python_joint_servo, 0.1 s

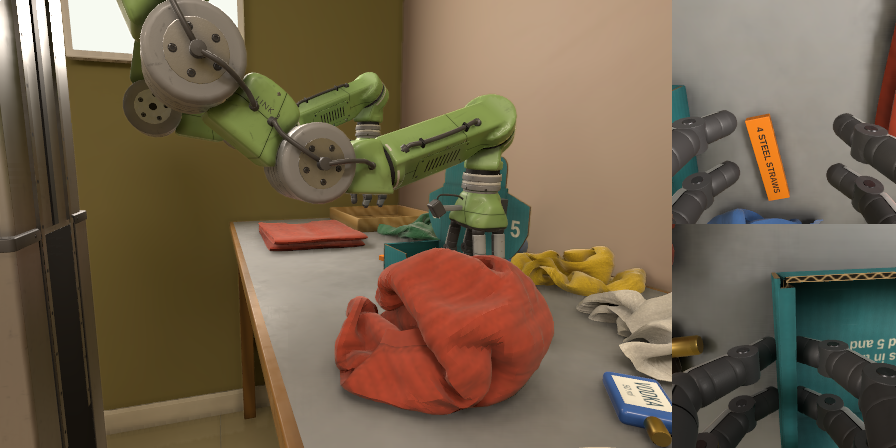R joints -8 20 19 69 134 136 48, 575 -110 46, 0 9 -100, 0 100 9, 3, tips 19 -9 146, 18 10 146, -18 10 146, -18 -9 146. L joints 5 -10 80 44 61 -149 -33, 519 233 150, -1 0 -100, 0 100 0, 60, tips 18 38 147, 18 -38 147, -18 -37 146, -18 37 146. Torso joints 771. Base. Camera 158 -663 241, 30 94 -16, 95 -30 0
right.servo_j([-0.136, 0.345, 0.338, 1.199, 2.340, 2.371, 0.841])
right.gripper.move(0.003)
right.move_thumb(0.019, -0.009, 0.146)
right.move_index(0.018, 0.010, 0.146)
right.move_middle(-0.018, 0.010, 0.146)
right.move_ring(-0.018, -0.009, 0.146)
left.servo_j([0.083, -0.180, 1.394, 0.763, 1.067, -2.604, -0.583])
left.gripper.move(0.060)
left.move_thumb(0.018, 0.038, 0.147)
left.move_index(0.018, -0.038, 0.147)
left.move_middle(-0.018, -0.037, 0.146)
left.move_ring(-0.018, 0.037, 0.146)
torso.move(0.771)
base.move(0.000, 0.000, 0.000)

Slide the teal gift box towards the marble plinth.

right.servo_j([-0.137, 0.335, 0.345, 1.208, 2.336, 2.377, 0.838])
right.gripper.move(0.000)
right.move_thumb(0.019, 0.015, 0.131)
right.move_index(0.018, -0.024, 0.123)
right.move_middle(-0.018, -0.026, 0.122)
right.move_ring(-0.018, 0.026, 0.124)
left.servo_j([0.084, -0.191, 1.402, 0.769, 1.069, -2.606, -0.582])
left.move_middle(-0.018, -0.038, 0.146)
left.move_ring(-0.018, 0.038, 0.146)
base.move(0.010, -0.003, 0.000)
